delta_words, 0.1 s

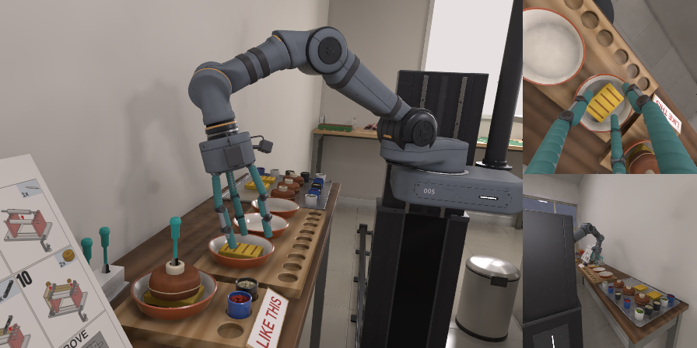R -12 290 734, 28 96 -8, 92 -29 -25, 69. Base. Camera 359, 1 22 98, 100 -5 0

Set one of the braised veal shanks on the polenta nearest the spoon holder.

R right 8 up 11 away 40 tipaway 1 cw 1 tipleft 1 open 23
